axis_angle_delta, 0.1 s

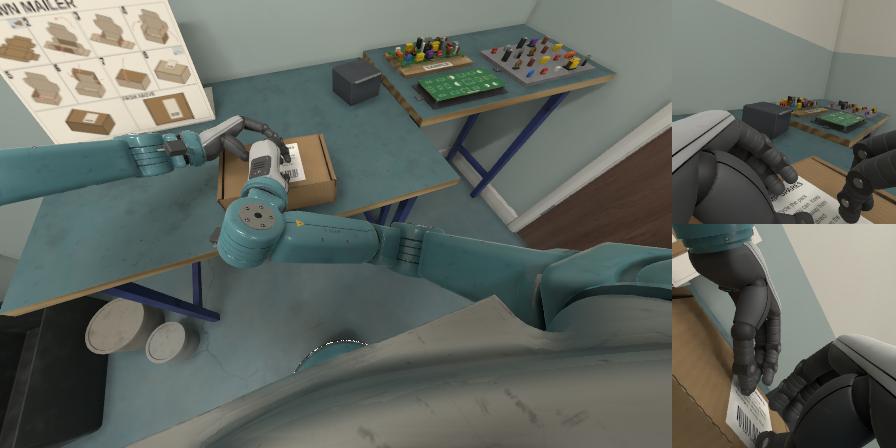R 533 -29 878, 52 -36 -78, 81 -8 58, 20, tips 15 30 124, 21 65 125, 4 65 125. L 598 -18 873, -31 -78 -55, -83 50 -24, 28, tips 15 -26 124, 21 -69 125, 4 -69 125. Base. Camera 186 -22 1219, 48 -17 -86, -33 -94 0

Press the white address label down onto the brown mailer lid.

right position: 0.1 -0.1 1.9; rotation: -0.31 0.95 -0.07 0.3; gripper: 6.1; thumb: 0.2 -3.2 -0.1; index: 0.0 1.5 0.0; middle: 0.0 1.5 0.0
left position: -0.2 0.2 1.2; rotation: 0.99 -0.13 -0.03 0.6; gripper: 6.6; thumb: -1.2 2.8 -0.2; index: 0.0 -1.2 0.0; middle: 0.0 -1.5 0.0
base: 0.0 0.0 0.0
